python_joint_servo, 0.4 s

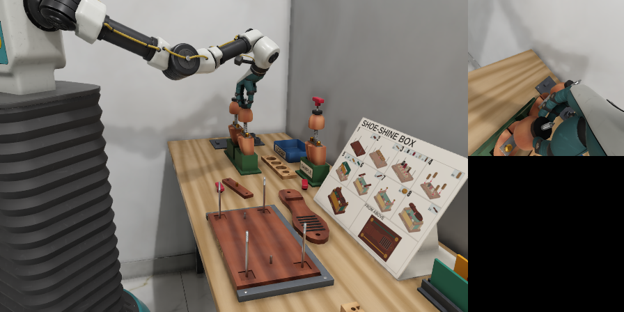R joints 53 28 51 54 -98 -73, 574 -388 257, -1 0 -100, 45 89 0, 28, tips 15 26 124, 24 69 125, 6 68 125, -10 40 63, -21 39 57. Torso joints 453. Base. Camera -636 -1089 536, 80 50 -33, 53 -85 -1
arm.servo_j([0.927, 0.481, 0.882, 0.934, -1.706, -1.274])
arm.gripper.move(0.028)
arm.move_thumb(0.015, 0.026, 0.124)
arm.move_index(0.024, 0.069, 0.125)
arm.move_middle(0.006, 0.068, 0.125)
arm.move_ring(-0.010, 0.040, 0.063)
arm.move_little(-0.021, 0.039, 0.057)
torso.move(0.453)
base.move(0.000, 0.000, 0.000)

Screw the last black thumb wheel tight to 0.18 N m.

arm.servo_j([0.680, 0.518, 1.278, 0.891, -1.522, -0.740])
arm.gripper.move(0.013)
arm.move_thumb(0.016, 0.043, 0.120)
arm.move_index(0.023, 0.060, 0.123)
arm.move_middle(0.006, 0.059, 0.122)
arm.move_ring(-0.010, 0.040, 0.059)
arm.move_little(-0.021, 0.040, 0.054)
